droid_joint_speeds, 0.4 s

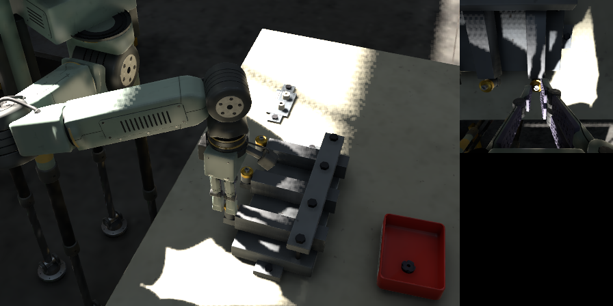R joints 67 105 -71 114 -68 100 27, 638 -51 88, 0 0 -100, 41 -91 0, 15. Torso joints 583. Base. Camera 1134 -553 895, -50 51 -70, 72 70 0

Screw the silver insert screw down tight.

[-0.01, -0.01, -0.01, -0.04, -0.03, 0.01, -2.27, 0.88, 0.000, 0.000, 0.000, 0.000]
